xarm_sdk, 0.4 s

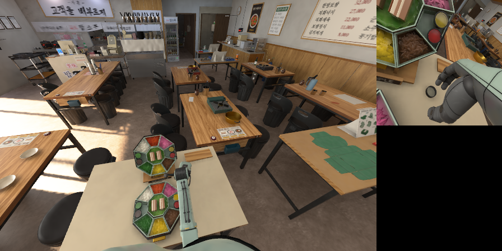R 447 369 899, 0 0 -100, 87 48 -1, 58, tips 19 18 149, 31 94 150, 8 95 150, -13 48 79. Base. Head 38 40. Camera 97 52 1764, 60 47 -64, 61 -79 0
arm.set_servo_cartesian([447.4, 369.5, 899.0, -179.7, 0.0, 119.0])
arm.set_gripper_position(425)
arm.move_thumb(19.0, 17.7, 148.9)
arm.move_index(31.1, 94.3, 149.9)
arm.move_middle(8.2, 94.5, 150.0)
arm.move_ring(-13.3, 48.4, 79.5)
base.move(0.0, 0.0, 0.0)
head.move(37.9, 40.0)

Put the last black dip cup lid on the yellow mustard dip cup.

arm.set_servo_cartesian([484.5, 387.5, 894.7, -180.2, 0.2, 98.0])
arm.set_gripper_position(426)
arm.move_thumb(19.1, 17.5, 148.9)
arm.move_index(31.1, 94.4, 150.0)
arm.move_middle(8.2, 94.6, 150.0)
arm.move_ring(-13.3, 48.2, 79.0)
base.move(0.3, 0.0, 0.0)
